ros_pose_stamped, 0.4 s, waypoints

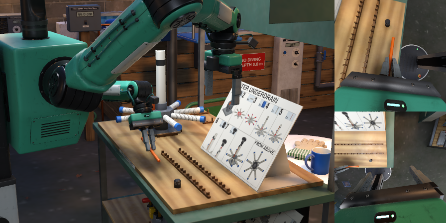R 459 -351 355, 0 0 -100, 0 -100 0, 110. L 423 -4 101, -9 -52 -85, -98 17 0, 9. Base. Camera -359 -1406 698, 50 82 -28, 85 -52 -1
right_pose: {position: {x: 0.4590, y: -0.3507, z: 0.3551}, orientation: {x: -1.000, y: 0.000, z: 0.001, w: 0.001}}
right_gripper: {position: 0.1100}
left_pose: {position: {x: 0.4234, y: -0.0039, z: 0.1010}, orientation: {x: 0.618, y: -0.736, z: 0.177, w: 0.212}}
left_gripper: {position: 0.0087}
base: {forward: 0.0000, left: 0.0000, turn_left: 0.000}

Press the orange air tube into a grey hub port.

right_pose: {position: {x: 0.4595, y: -0.3511, z: 0.3545}, orientation: {x: -1.000, y: 0.000, z: 0.001, w: 0.001}}
left_pose: {position: {x: 0.4651, y: 0.0806, z: 0.1843}, orientation: {x: 0.468, y: -0.876, z: 0.050, w: 0.102}}
left_gripper: {position: 0.0000}
base: {forward: -0.0001, left: 0.0002, turn_left: 0.000}
